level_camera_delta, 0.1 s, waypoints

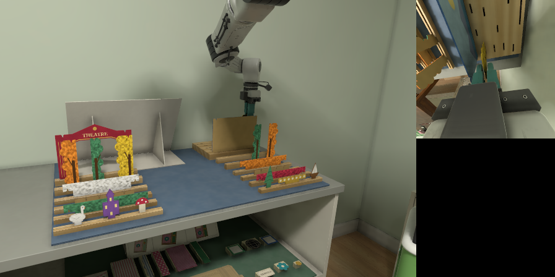R 195 252 1340, 0 100 0, -45 0 90, 12. Base. Camera 427, 1 26 97, 100 -3 0

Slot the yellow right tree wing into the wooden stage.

R499479499500500500500 B500500500
